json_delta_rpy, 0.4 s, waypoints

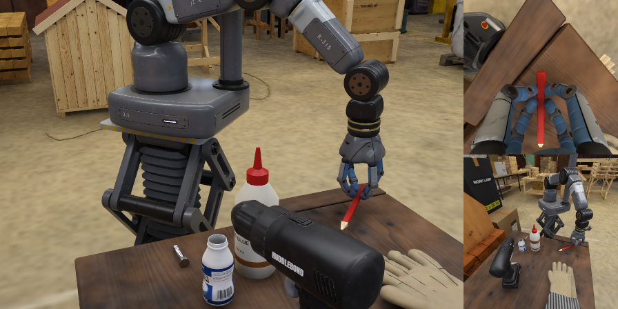R 80 496 43, -4 4 -100, 75 67 0, 17, tips 0 -15 123, 15 0 122, 0 15 122, -15 0 122. Camera 935 594 466, -84 -37 -39, -41 91 0

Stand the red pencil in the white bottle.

{"arm": {"position": {"x": 64.8, "y": -76.1, "z": 93.9}, "rotation": {"roll": 10.3, "pitch": 18.2, "yaw": -16.8}, "grip": 0.02, "thumb": {"thumb_x": 0.0, "thumb_y": 5.1, "thumb_z": -2.2}, "index": {"index_x": -6.8, "index_y": 0.0, "index_z": -3.0}, "middle": {"middle_x": 0.0, "middle_y": -5.6, "middle_z": -3.2}, "ring": {"ring_x": 6.4, "ring_y": 0.0, "ring_z": -3.3}}}
